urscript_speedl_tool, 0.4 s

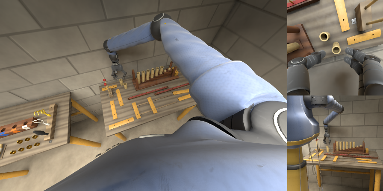R -257 785 717, 0 100 0, -100 0 0, 57, tips 0 -40 176, 15 39 178, -15 39 178. Base. Head -16 58. Camera 923, 0 85 52, 100 0 0

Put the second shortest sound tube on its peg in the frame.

speedl(in_tool([-0.002, 0.007, 0.056, 0.00, 0.00, 0.00]), a=5)
rq_move(173)
set_thumb([0.000, 0.010, 0.000])
set_index([0.000, -0.013, 0.000])
set_middle([0.000, -0.013, 0.000])
set_base([0.000, 0.000, 0.000])
set_head([0.00, 0.00])
